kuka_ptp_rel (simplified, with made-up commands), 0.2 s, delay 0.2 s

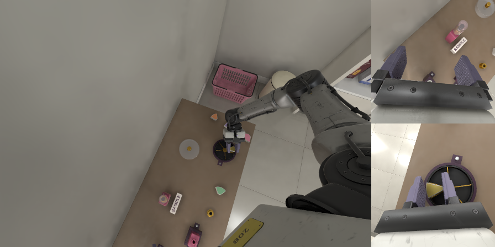R joints 38 52 -104 73 -60 59 -145, 215 -347 57, -59 46 -66, 61 79 0, 33. L joints -60 -6 9 133 47 -39 120, 147 207 217, 68 -30 -67, -40 -91 0, 94. Torso joints 660. Base. Head -39 69. Camera 203 -35 933, 28 -23 -93, -63 -78 0

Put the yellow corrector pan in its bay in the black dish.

R: PTP_REL {A1 -0.46, A2 -0.68, A3 0.21, A4 -1.25, A5 0.27, A6 0.12, A7 -0.64}
R: GRIP(28.2)
